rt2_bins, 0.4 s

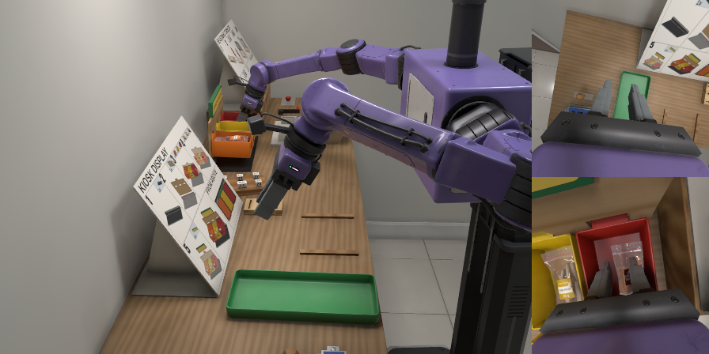R 566 -682 71, 45 -3 -89, -7 -100 0, 32. L 469 289 274, 50 -4 -87, -9 -100 0, 32. Base. Camera 457 1116 725, 1 -90 -43, -100 0 -3

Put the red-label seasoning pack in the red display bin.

0 123 129 161 128 128 128 168 128 128 128 128 128 128 168 128 128 128
